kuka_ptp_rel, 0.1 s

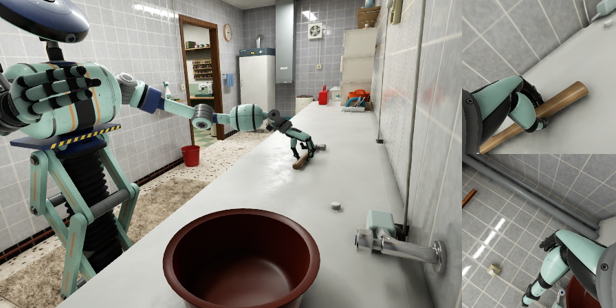R joints 15 47 3 146 13 -54 130, 502 -283 1304, 71 69 15, 68 -72 11, 96, tips 15 -12 123, 21 106 124, 4 106 125, -13 107 122. L joints 51 40 -22 44 61 -48 -26, 721 493 936, 18 0 -98, -98 7 -18, 25, tips 15 -26 124, 23 -66 125, 6 -66 125, -10 -40 65. Torso joints 462. Camera 904 -585 1305, -42 86 -30, 90 42 -5

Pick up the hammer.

L: GRIP(8.9)
L: SET_index({index_x -0.3, index_y 0.1, index_z 1.0})
L: SET_ring({ring_x 0.0, ring_y -0.1, ring_z -1.2})
